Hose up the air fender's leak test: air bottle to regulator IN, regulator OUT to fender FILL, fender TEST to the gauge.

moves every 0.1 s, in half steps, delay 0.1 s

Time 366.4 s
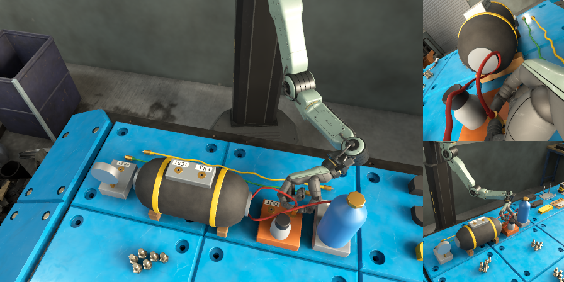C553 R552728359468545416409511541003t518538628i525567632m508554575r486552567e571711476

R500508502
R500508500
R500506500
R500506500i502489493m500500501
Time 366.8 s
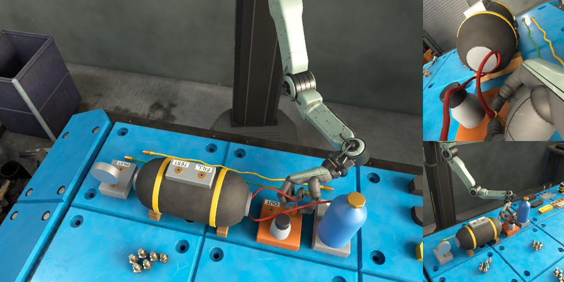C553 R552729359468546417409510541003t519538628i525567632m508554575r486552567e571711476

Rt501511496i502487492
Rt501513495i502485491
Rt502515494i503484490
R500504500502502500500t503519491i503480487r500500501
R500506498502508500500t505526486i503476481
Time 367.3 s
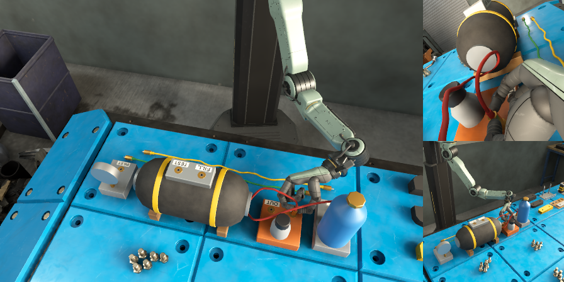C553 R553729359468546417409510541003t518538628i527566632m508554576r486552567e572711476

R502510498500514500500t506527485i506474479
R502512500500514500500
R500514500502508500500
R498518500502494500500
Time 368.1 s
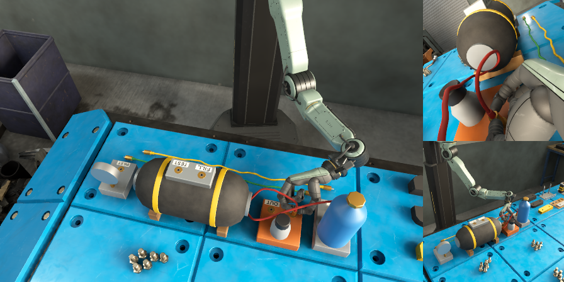C553 R552730359470546416408510538002t517539628i525567632m508554576r486552568e571711477

R502522500502516500500
R504518500502526500500
R504518500502524500500
R502520500502504502500
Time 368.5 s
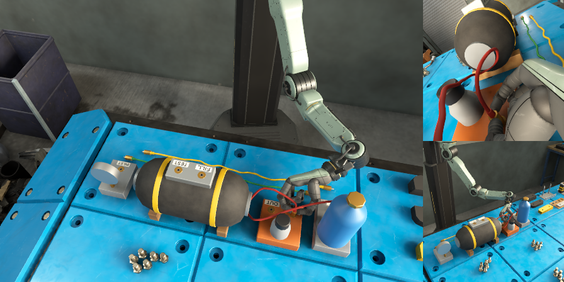C553 R552731359465546418411511544002t518539628i525567632m508554576r486552568e572709474

R500520500502484500500
R500520500502474500500
R502520500502476502500
R504520500502494500500
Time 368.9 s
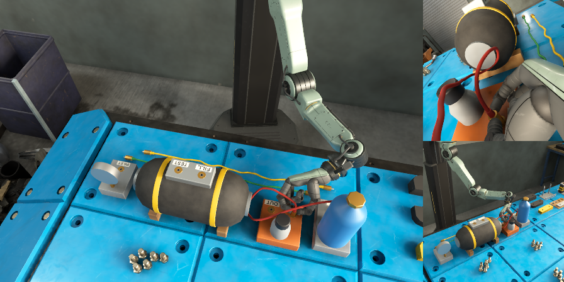C553 R552731359470546416408511538002t519539628i525567632m508554576r486552568e571712477

R506520498502514500500
R506520498502514502500
hold
R502520500
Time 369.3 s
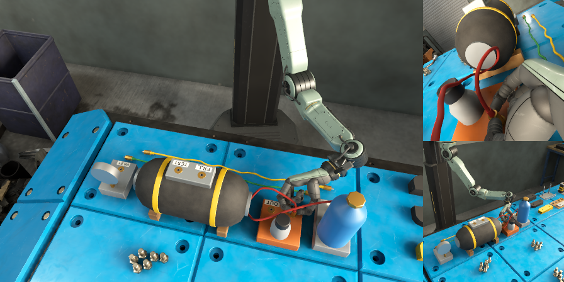C553 R552731359468546417409510541002t519540628i525568632m508554576r486552568e572711476

hold
R502518500
R502512500
R502506500
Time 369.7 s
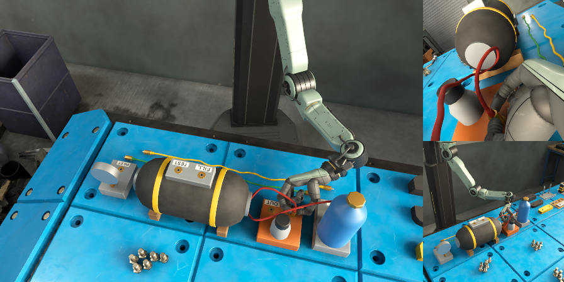C553 R552731359468546417409510541002t519539628i525568632m508554576r486552568e571711476

R502500500
R502494500
R502494500
R502494500
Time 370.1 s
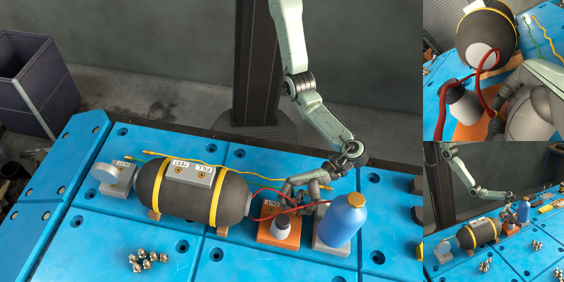C553 R552731359468547418409510541002t518540628i525567633m508554576r486552568e571711476

R502494500500500500500
hold
hold
R502498502
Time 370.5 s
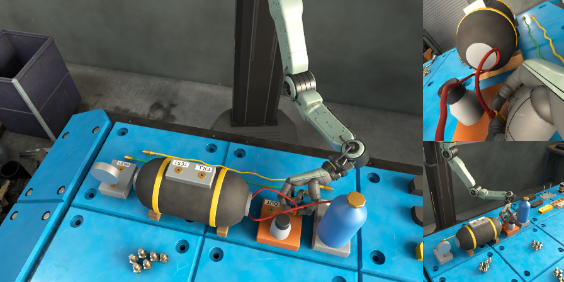C553 R553731359468547418409510541002t517540628i525567633m508554576r486552568e572711476

R502500502t507520489i504479485
R502502500t502507497i501492496
Rt500499500i500500501
Ri500501500
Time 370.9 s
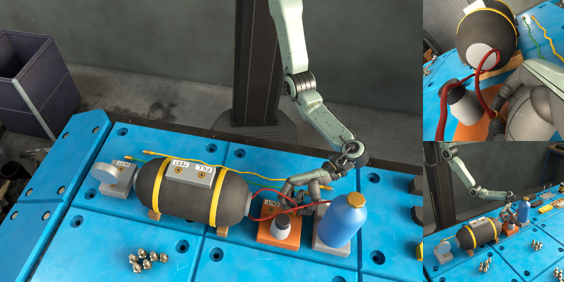C553 R553731359468546417409510541002t517540628i525568633m508554576r486552568e572710476

R500502500t500499500
Rt500499500i500500499
Rt500497500i500502499
Rt502493500i499507498m500499504r500499503
Rt504491500i498512497m500499507r500499506
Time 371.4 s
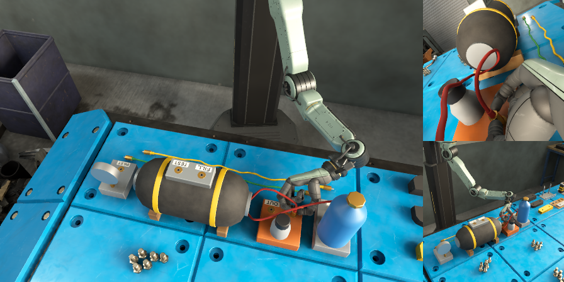C553 R553731359468547418409510541006t517537628i525570633m508554576r486552568e572711476

Rt504496500i498508498m500500507r500499506
Rt503501501i499503500m500500507r500499507
Rt502504501i500499501m500500506r500499505
Rt501504500i500498500m500499505r500498505
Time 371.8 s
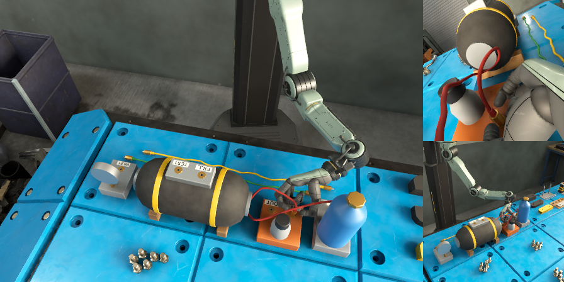C553 R553731359468547418409510541017t521531628i523580630m508553584r486550575e572710476

Rt501502500
Rm500500502
R500500502
R502496506
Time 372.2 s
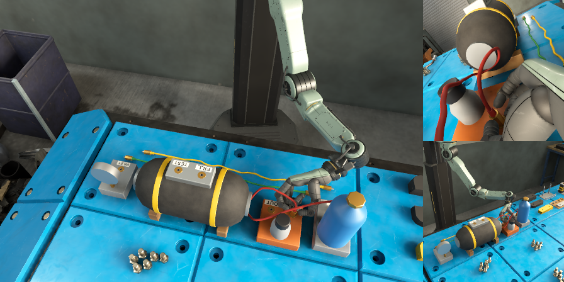C553 R553731359468547418409510541012t522534629i523578630m508552589r486548579e572710476

R506490512
R509482522502498500500
R515476533506496500500
R519478539512490498500
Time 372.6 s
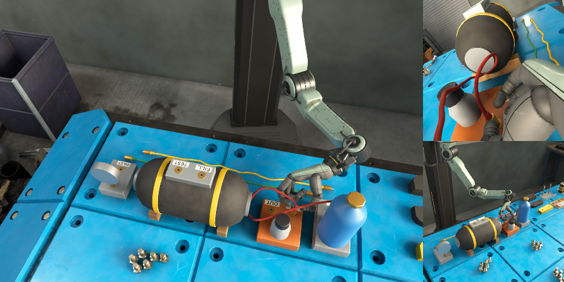C553 R554728362469548418409509540012t522534629i523578630m508553590r486548580e572712478

R523484539520480497500
R525492537528472499500
R525498533532466499500
R525502529532464499500
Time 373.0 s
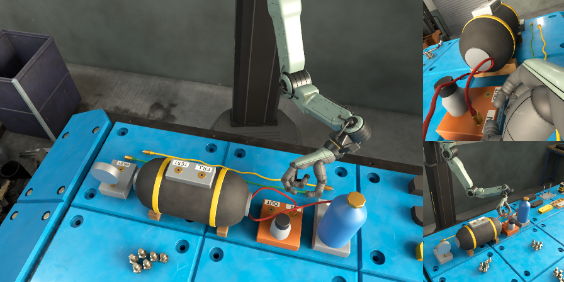C553 R560725371483562424403505525012t522534629i523578630m508553590r486548580e570717485

R525502529530460501500
R523502531528458501500
R523502531526458501500
R525504529522456505500
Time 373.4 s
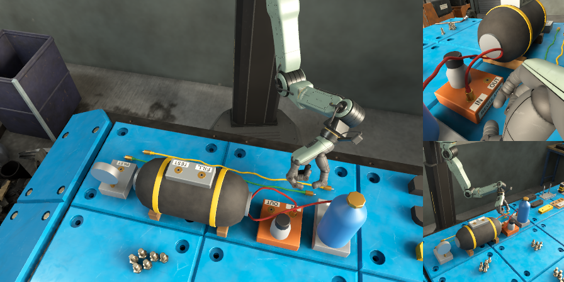C553 R567727379505578438400502495012t522534629i523578630m508553590r486548580e567720491

R525504527520452505500
R525504529518452507500
R525502529514452508500
R525504529510450508500
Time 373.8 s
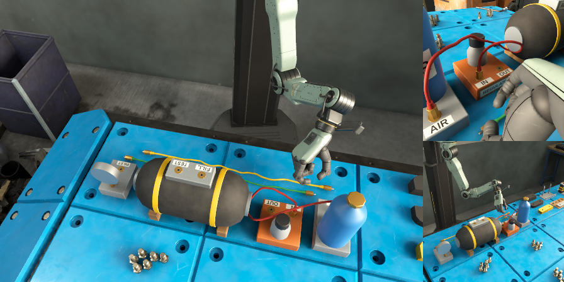C553 R573728386520587455408501460012t522534629i523578630m508553590r486548580e564723497

R523504527508450508500
R521508525506454510500
R521516521504460510500
R520524515502470506500
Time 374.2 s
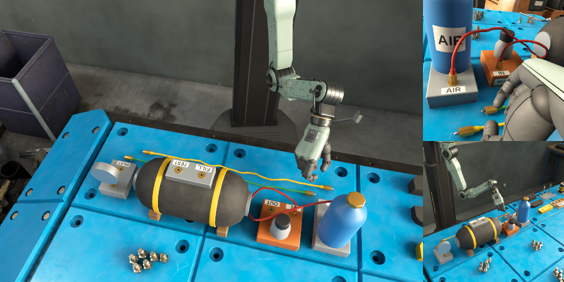C553 R579730392527591468429497430012t522534629i523578630m508553590r486548580e561726503

R514532508502478504500
R508530502
R504524500
R502512500500500500500
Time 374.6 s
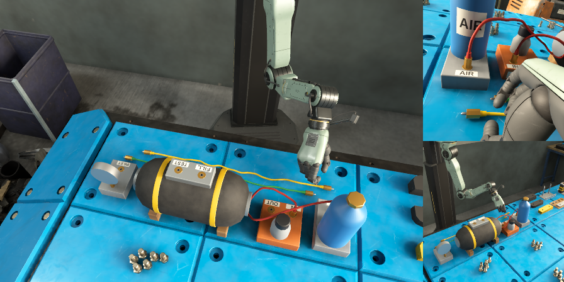C553 R581736394529592473439496421012t522534629i523578630m508553590r486548580e559727508

hold
hold
R504506492
R511514484
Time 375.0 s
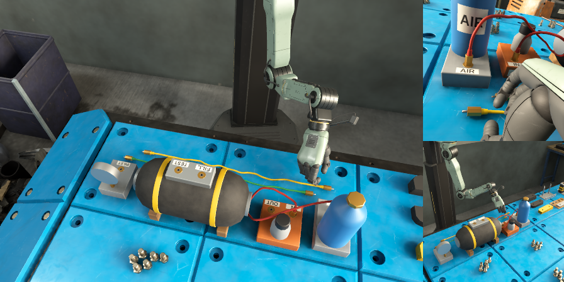C553 R582737394528592473439496421012t522534629i523578630m508553590r486548580e559728508

R517522479
R519524475
R513526480
R506522488
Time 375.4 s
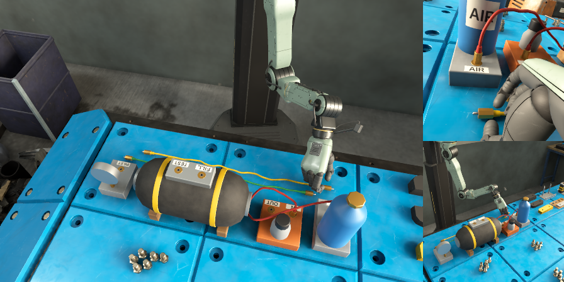C553 R585742389528592474439496421012t522534629i523578630m508553590r486548580e560727506

R504516494
R502510496
hold
hold
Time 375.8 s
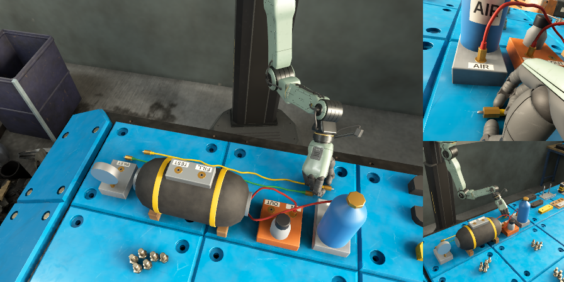C553 R586745388529592473439496421011t523535628i523578630m508553590r486548580e560727505

Rt499500501i500498500
Rt500503501i501495500
hold
Rt499503500i500495500
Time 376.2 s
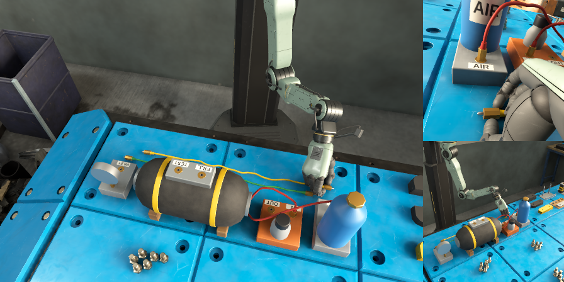C553 R586745387529592473439496421008t523537628i524575631m508553590r486548580e560727505

Ri500495500
Rt499498500i500499499
Rt500502499i501496498m500500498r500501498
Rt500506498i501493496m500499496r500500496
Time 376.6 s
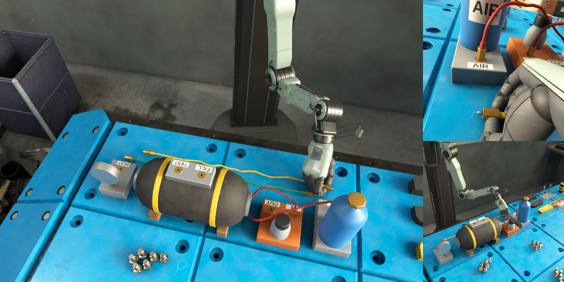C553 R586745387529592473439496421005t523538628i524572630m508553590r486548579e560727505

Rt500508497i501492496
Rt500509497i501491496m500500496r500500497
Rm500500496r500500497
Rt500509497m500500496r500500497
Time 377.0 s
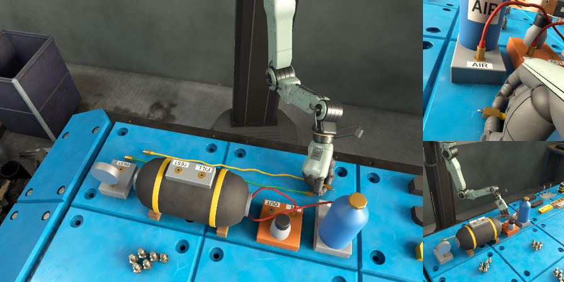C553 R586745387529592473439496421003t523539627i524570629m508552585r486548575e560727505

Rm500500496r500501497
Rm500500496r500501497
hold
Ri502491497m500500497r500501497
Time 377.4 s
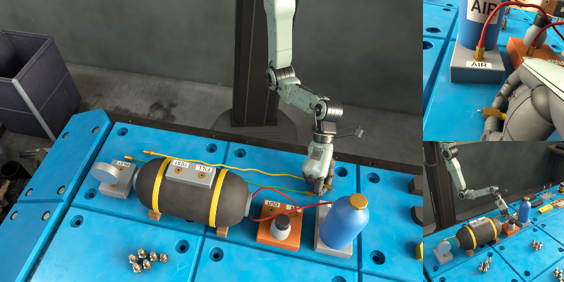C553 R586745387529592473439496421002t523540628i524570630m508552579r486549571e560727505

hold
Rt500509496m500501498r500501498
Ri501491496r500501498
hold
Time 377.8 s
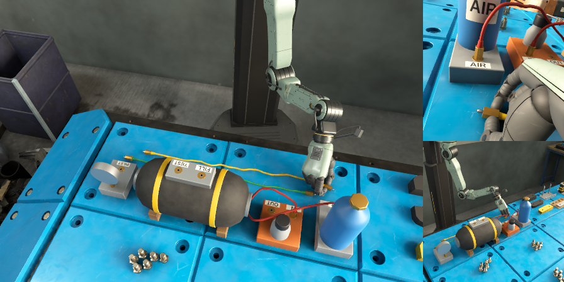C553 R586745387529592473439496421003t523539628i525570630m508553577r486550569e560727505

hold
hold
R498500504
R496492506t500513494i502488494m500501499r500501500
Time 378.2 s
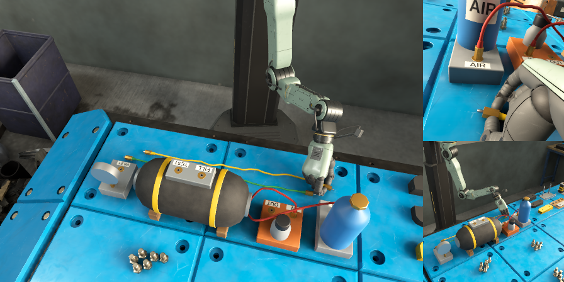C553 R586745387529592473439496421003t523540628i524570630m508553577r486551567e560727505

R492480508500496502500t501512495i502490495
R488470510500488506500t500508497i501493497
R480466503502478510500t500506498i501495498
R474466497501470516500
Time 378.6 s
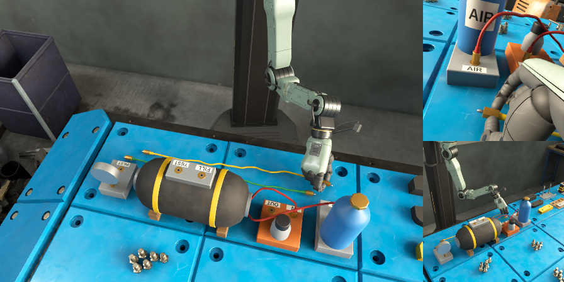C553 R584740389527593475444494417003t523540628i524570630m508554576r486552567e560727506

R470468489501462522500
R468470485499456524500t500508497i501493497
R467472485497454526500t501509496i502492496
R467474485495456526500t501511495i502490495
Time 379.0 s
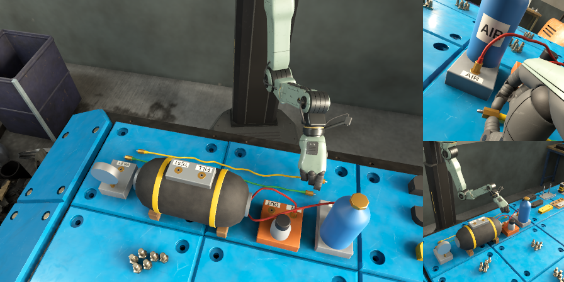C553 R577733387518597482473487405003t523540628i524570631m508554576r486552567e557726501

R468476485493456526500t501512494i502489494
R468480485493456528500t501513494i502488493
R467480485489458530500t501514493i502487493
R466482487487458530500t501515493i503486493
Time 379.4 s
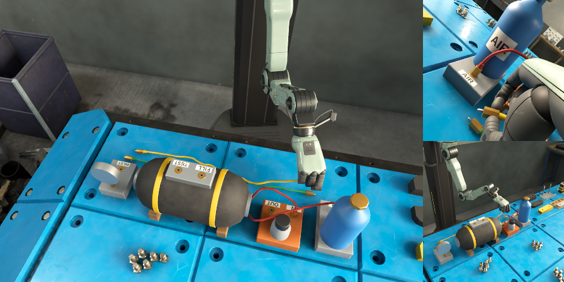C553 R569728384503598481510480402003t523540628i524570630m508554576r486552567e554724497

R466484487485458530500
R467484485483460529500
R468486485481462529500
R466488487479462531500
